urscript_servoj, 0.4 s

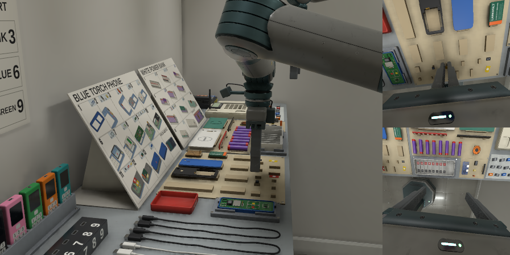R joints -10 126 18 114 125 -81 31, 451 -435 233, 0 0 -100, 0 -100 0, 128. L joints 109 12 -110 108 -77 70 -84, 514 -18 35, 1 0 -100, 10 -99 0, 9. Torso joints 618. Base. Camera 358 997 412, 30 -92 -26, -95 -31 -1
servoj([-0.1726, 2.1941, 0.3205, 1.9979, 2.1738, -1.4119, 0.5350]) # right
rq_move(0) # right
servoj([1.9003, 0.2172, -1.9266, 1.8864, -1.3472, 1.2153, -1.4651]) # left
rq_move(237) # left
set_torso([0.618])
set_base([0.000, 0.000, 0.0000])

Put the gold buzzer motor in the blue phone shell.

servoj([1.9439, 0.4065, -1.9501, 1.9502, -1.3284, 1.2460, -1.5992]) # left
rq_move(238) # left
set_base([0.000, 0.000, -0.0004])
